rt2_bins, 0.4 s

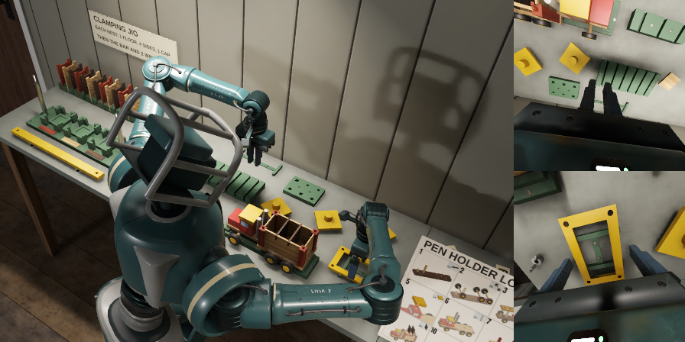R 518 -179 845, 1 1 -100, 91 41 1, 104. L 400 210 996, 0 -1 -100, -42 91 -1, 15. Base. Camera -234 -693 1983, 43 59 -68, 83 -55 4

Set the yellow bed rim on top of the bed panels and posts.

0 128 128 128 128 128 128 14 133 189 123 128 128 128 220 128 128 128
